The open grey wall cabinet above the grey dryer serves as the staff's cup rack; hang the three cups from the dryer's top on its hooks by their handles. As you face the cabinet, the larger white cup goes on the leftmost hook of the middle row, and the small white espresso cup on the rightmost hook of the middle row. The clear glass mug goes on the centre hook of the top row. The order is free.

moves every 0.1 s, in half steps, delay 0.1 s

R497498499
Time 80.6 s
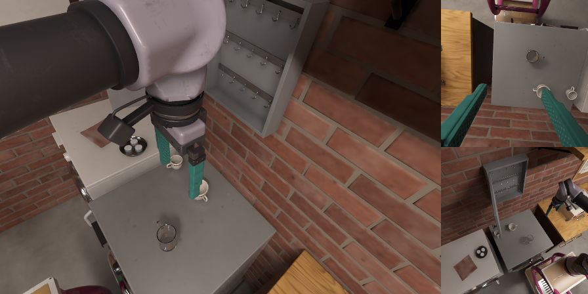C547 R487584311500600500435500576080e431534232

R497508511502496499500
R494526528505488497500
R492546549510480497500
R490562566512476496500
R488570576512476496500
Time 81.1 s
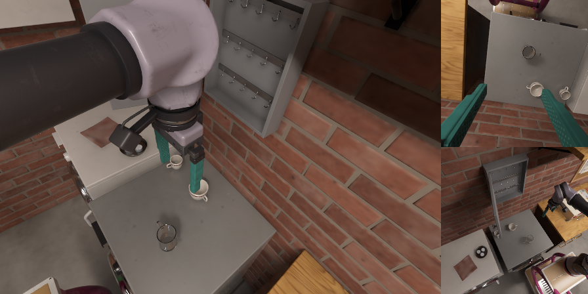C547 R486594320501600506425497566080e433534235

R487570579512478496495
R488570581512480496500
R488570581512480496492
R488570581512480498500
R487568579512480498493
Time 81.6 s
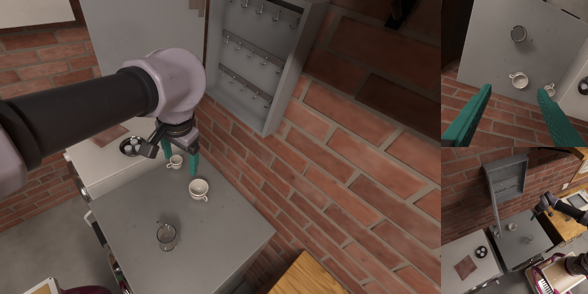C547 R484613342502599516414494550067e438537247

R486570580510482497500
R487570579510482497493
R490570580510482497500
R489568578512482496493
R487570579512482496500
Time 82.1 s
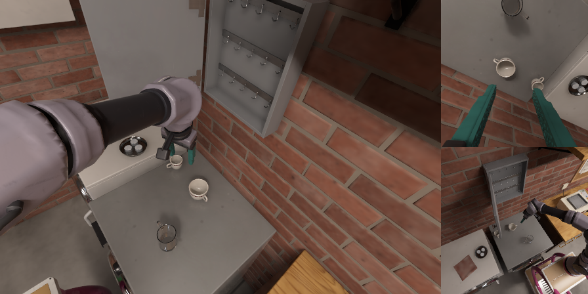C547 R481633364501597524406492534046e446543262

R487570577510484497492
R487570577510484497500
R489570578510482497493
R490572575510482497500
R488574576510482497500
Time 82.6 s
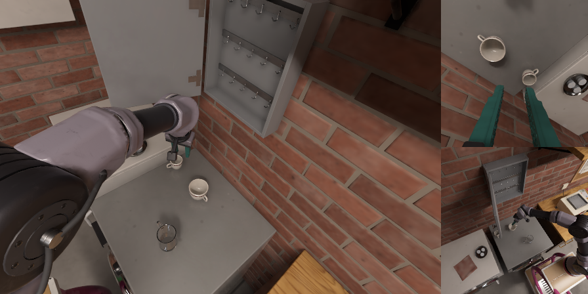C547 R479653385499595532402493518031e454555279

R487572575512482496500
R486574573512482496500
R486574573512480496500
R488576572510480497497
R491578568512480496500
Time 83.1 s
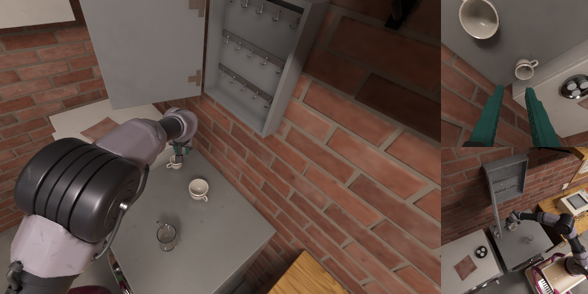C547 R476674405495592539400495499031e461571296

R490580566513478495500
R490582562514476497500
R488584558514474497500
R491576548512478496500
R492562531508486498500
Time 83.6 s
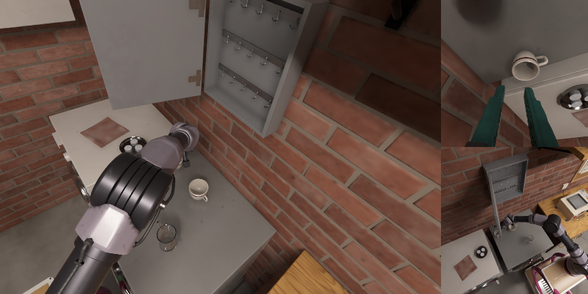C547 R473697422488588547403499478028e469594308

R495536516506494499500
R498514505
hold
hold
hold
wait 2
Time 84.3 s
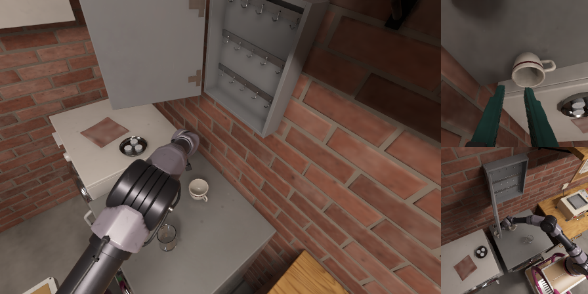C547 R473702424487587549403500475028e470598309

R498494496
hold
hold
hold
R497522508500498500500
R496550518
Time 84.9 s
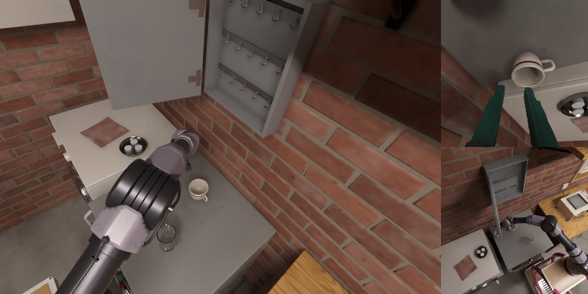C547 R472703425487587548403500474028e470600310

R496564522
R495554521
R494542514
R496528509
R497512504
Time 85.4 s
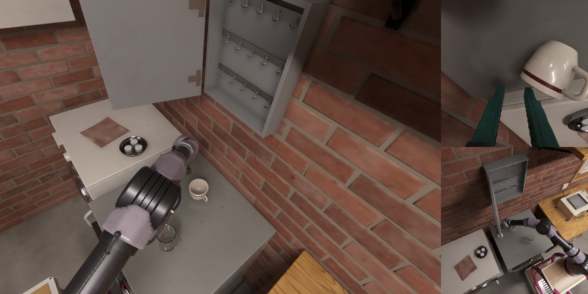C547 R472717430487587548403500474028e470613315

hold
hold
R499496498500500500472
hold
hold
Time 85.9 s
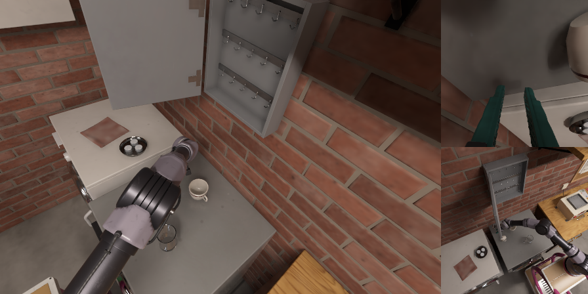C547 R472718430487587548403500474017e470613316

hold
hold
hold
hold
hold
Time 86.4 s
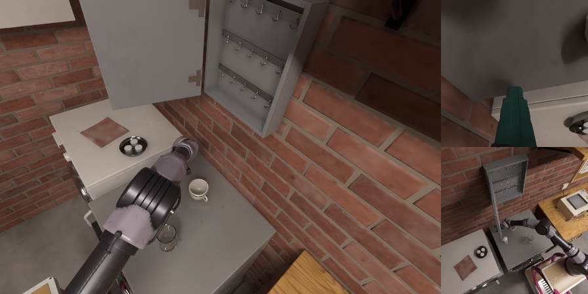C547 R471718430487587548403500474000e470613316

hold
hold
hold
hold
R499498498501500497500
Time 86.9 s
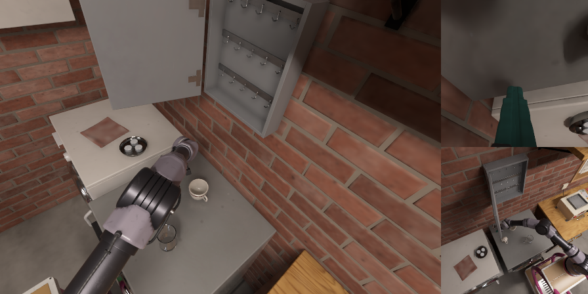C547 R471718430487587548403500474000e470613316

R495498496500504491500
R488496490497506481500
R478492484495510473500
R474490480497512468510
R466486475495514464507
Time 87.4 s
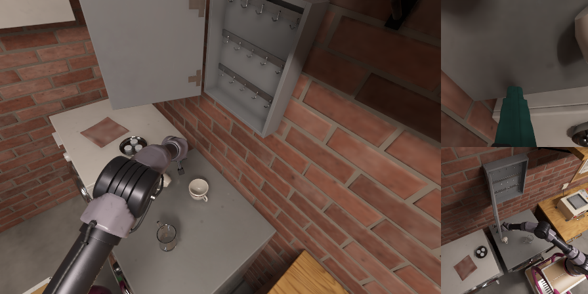C547 R468717427506588546403517480000e452604319

R463482472494514463509
R457478471494514463500
R454478468496516462514
R451478467496516462500
R450476465494514463512
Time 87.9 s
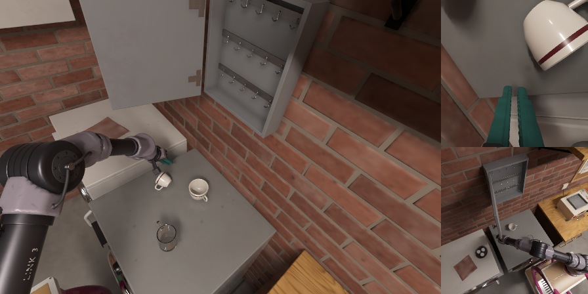C547 R456713419540583539412547491014e408600321

R452478464494514463500
R452478464496514462506
R453480466496516462500
R455482467496516462503
R461486469494514463500
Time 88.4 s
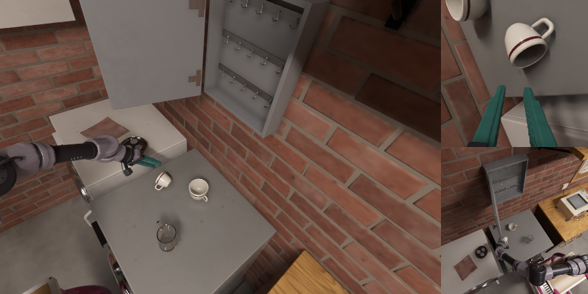C547 R444707411570566528432573498029e375613315

R466488470494514463500
R474492473496514463500
R480496475496514463500
R489500479494514463500
R498506483495514464500
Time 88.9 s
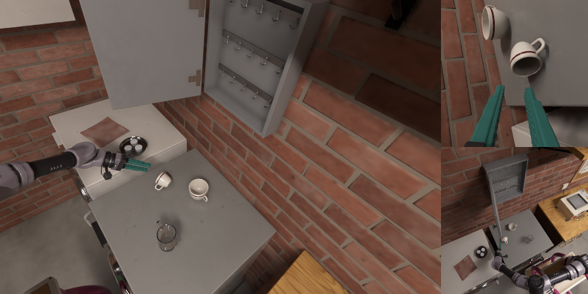C547 R437706405590540515459591500029e362635311

R508512489496512471500
R512514493498508479500
hold
R503502496
hold
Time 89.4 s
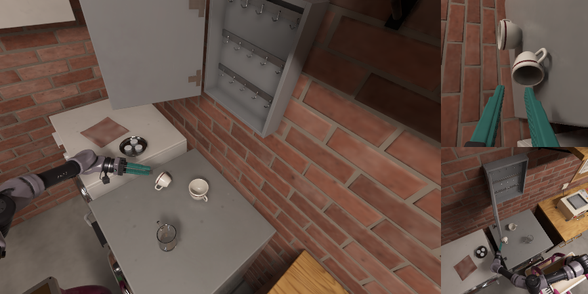C547 R439709404596525509474597501029e363648312

R501498497499500498500
hold
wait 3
R501498497
R503498496
hold
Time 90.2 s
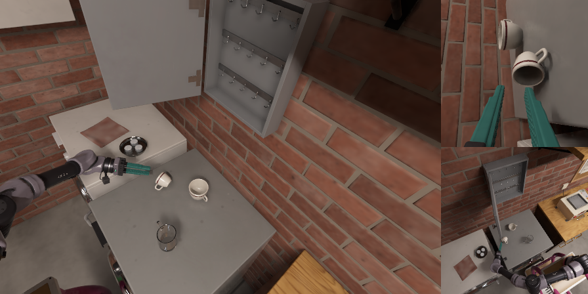C547 R439709403596525509475597500029e364649312

R501496497
hold
hold
R527502495
R555508493
R566512492501500502500
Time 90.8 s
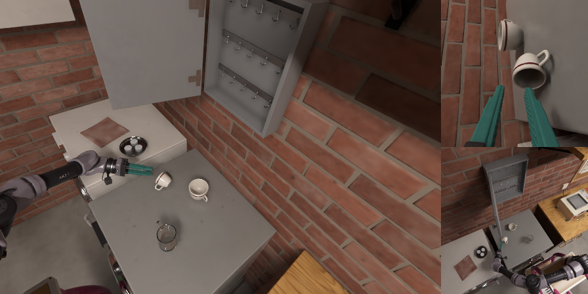C547 R445710403597525509475597500029e365649313

R560512493
R548508493
R533506494
R514502497
hold
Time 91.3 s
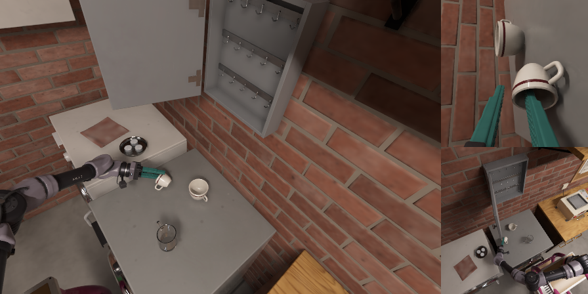C547 R456713402596525509474597500029e369649315

hold
R501496497500500500471
hold
hold
hold
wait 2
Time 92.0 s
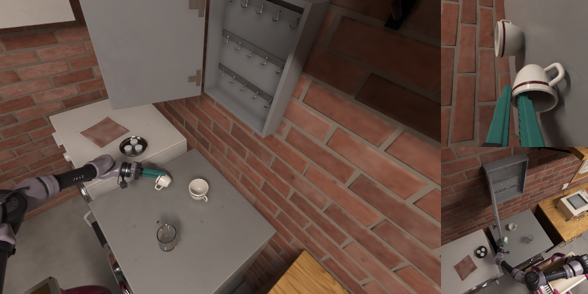C547 R456713402596525509474597500007e369649315

hold
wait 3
R501472497
R502444495499498498500
R506412494494490494500e466448479
R512396489492482489500
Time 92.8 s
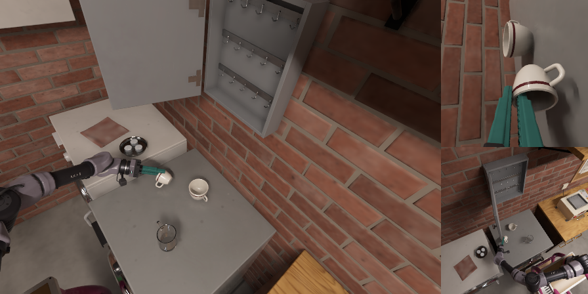C547 R457703401596524511476597497007e365642313

R516392487488476486500
R519400485484472483500
R521404484483472482500
R523404483485470481500
R525402480485470481500
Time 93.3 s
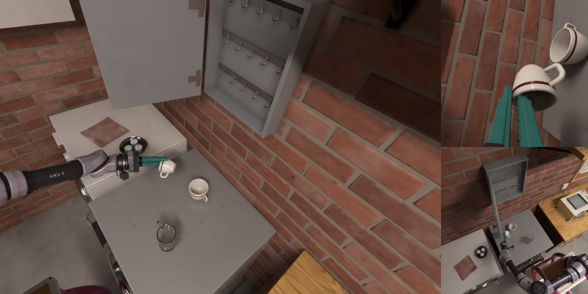C547 R462676398593513534494598480007e352630303

R529400478483470482500
R533400476483470482500
R536402474483470482500
R535404472485470481500
R534404471485470481500e517674502
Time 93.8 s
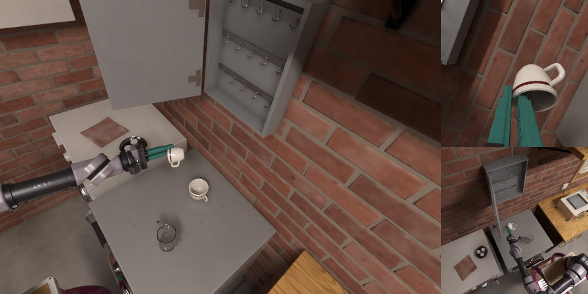C547 R472650392582505557517593467007e343647295

R535404472483470482500e548642522
R536404474483468482500e563584542
R538406473483468480500e561516551
R540406472484468479500e560468559
R541408471485468481500e565442563
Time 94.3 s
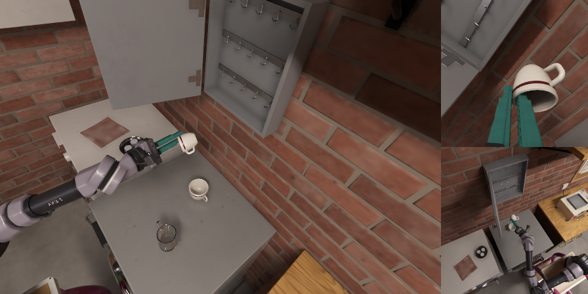C547 R481625385564504577543582461007e357662306

R543410470483468482500e572420564
R544414472483470482500
R547416473483470482500
R547420473483468482500e586368543
R545422474484468483500e591364531
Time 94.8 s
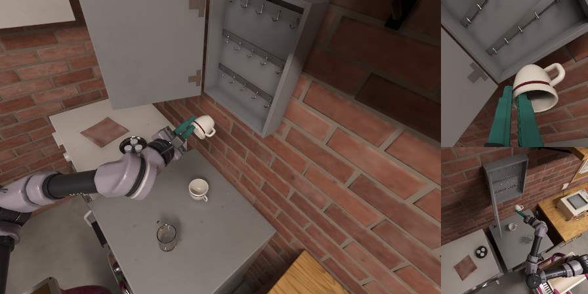C547 R492603377541508591566566465007e377635320

R544426477484468483500e593364518
R543430479483468482500
R543434479483468482500
R541438483483470482500
R539442484483470482500
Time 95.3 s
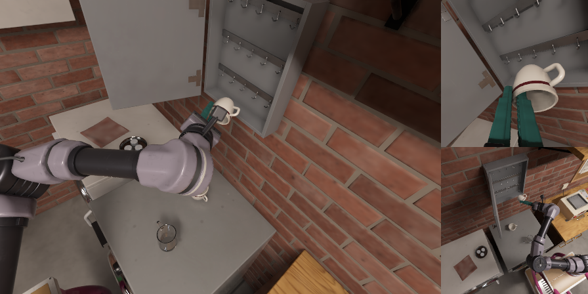C547 R504585372515519597584549477007e402602320

R536448488483470482500
R536452490484470483500
R533458494484470483500e592440472
R532462497483470482500
R532468501486472482500
